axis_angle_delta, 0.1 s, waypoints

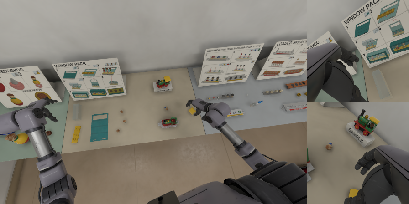R 345 -362 87, -5 15 -99, 99 16 -3, 62, tips 15 9 125, 24 87 125, 5 85 125, -11 41 66, -27 38 59. L 593 425 250, 0 0 -100, -100 0 0, 96, tips 15 12 123, 26 -105 124, 5 -106 125, -16 -106 122, -40 -102 103. Base. Camera 212 -20 882, 34 -13 -93, -36 -93 0

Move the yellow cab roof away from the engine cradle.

right position: 0.4 -2.8 -2.2; rotation: -0.66 -0.29 0.69 10.8; gripper: 5.8; thumb: 0.0 0.2 0.0; index: 0.0 0.0 0.0; middle: 0.0 -0.2 0.0; ring: 0.0 -0.1 0.0; little: 0.0 0.0 0.0
left position: 0.0 0.0 0.0; thumb: 0.0 0.0 0.0
base: 0.0 0.0 0.0
